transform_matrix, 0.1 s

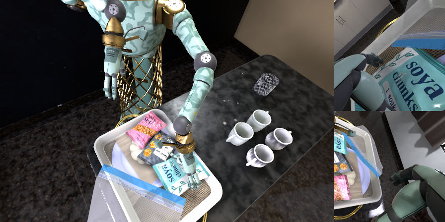R 364 71 237, 0 0 -100, 100 0 0, 81, tips 13 -10 103, 18 89 104, 3 90 105. L 529 331 25, 4 -14 -99, -70 -71 7, 81, tips 13 28 92, 18 -106 93, 3 -108 93. Camera 694 272 640, -55 -6 -83, -20 98 6
right matrix: 0.001 1.000 -0.002 0.364 1.000 -0.001 -0.002 0.071 -0.002 -0.002 -1.000 0.237; gripper: 0.081; thumb: 0.013 -0.010 0.103; index: 0.018 0.089 0.104; middle: 0.003 0.090 0.105
left matrix: 0.715 -0.698 0.044 0.529 -0.687 -0.712 -0.145 0.331 0.132 0.073 -0.989 0.025; gripper: 0.081; thumb: 0.013 0.028 0.092; index: 0.018 -0.106 0.093; middle: 0.003 -0.108 0.093

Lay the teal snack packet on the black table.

right matrix: 0.000 1.000 -0.001 0.364 1.000 0.000 -0.001 0.071 -0.001 -0.001 -1.000 0.237
left matrix: 0.714 -0.698 0.047 0.528 -0.689 -0.713 -0.126 0.331 0.121 0.057 -0.991 0.011; thumb: 0.013 0.029 0.092; index: 0.018 -0.108 0.092
